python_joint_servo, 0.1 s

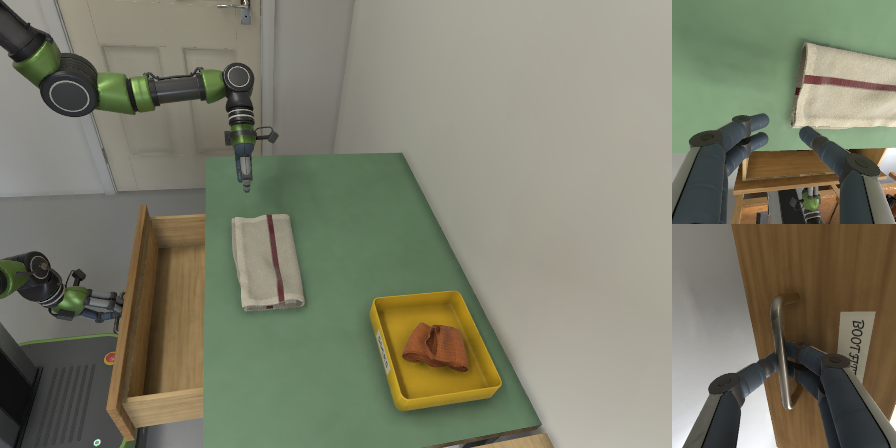R joints -72 -10 63 -23 -50 87, 303 -8 722, 85 0 -53, 53 0 85, 0, tips 0 -5 143, 12 0 143, -12 -1 144. L joints 9 24 70 51 -97 88, 614 188 959, 2 -19 -98, 4 -98 19, 33, tips 0 26 146, 12 -24 146, -12 -24 146. Torso joints 768. Base. Camera 590 -665 1664, 22 68 -70, 97 -20 12
right.servo_j([-1.265, -0.176, 1.107, -0.404, -0.872, 1.521])
right.gripper.move(0.000)
right.move_thumb(0.000, -0.005, 0.143)
right.move_index(0.012, 0.000, 0.143)
right.move_middle(-0.012, -0.001, 0.144)
left.servo_j([0.149, 0.417, 1.220, 0.890, -1.690, 1.542])
left.gripper.move(0.033)
left.move_thumb(0.000, 0.026, 0.146)
left.move_index(0.012, -0.024, 0.146)
left.move_middle(-0.012, -0.024, 0.146)
torso.move(0.768)
base.move(0.000, 0.000, 0.000)

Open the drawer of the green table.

right.servo_j([-1.525, -0.205, 1.141, -0.392, -0.955, 1.758])
right.move_thumb(0.000, 0.019, 0.127)
right.move_index(0.012, -0.015, 0.135)
right.move_middle(-0.012, -0.019, 0.133)
left.servo_j([0.149, 0.415, 1.222, 0.890, -1.690, 1.541])
left.move_index(0.012, -0.025, 0.146)
left.move_middle(-0.012, -0.026, 0.146)
